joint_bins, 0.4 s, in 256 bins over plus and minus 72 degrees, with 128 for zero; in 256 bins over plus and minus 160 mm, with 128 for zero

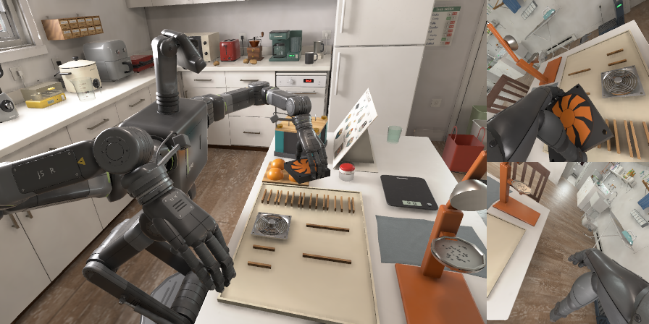R joints 71 125 -37 131 101 -73 37, 275 -457 1067, 0 0 -100, 94 -35 0, 96, tips 15 -12 123, 21 106 124, 4 106 125, -13 107 122, -28 104 102. L joints 94 60 -84 117 94 -57 -5, 442 153 915, 0 -1 -100, -49 87 -1, 96, tips 15 18 120, 21 -113 120, 4 -112 124, -12 -112 119, -28 -103 103. Torso joints 219. Base. Camera 444 -799 1452, -21 86 -47, 98 20 -6

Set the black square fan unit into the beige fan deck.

128 128 127 128 127 128 128 255 128 128 128 128 128 128 128 128 128 128 128 128 128 128 128 128 153 134 129 135 124 122 255 127 129 128 128 128 128 128 128 128 128 128 128 128 128 128 129 128 128 128
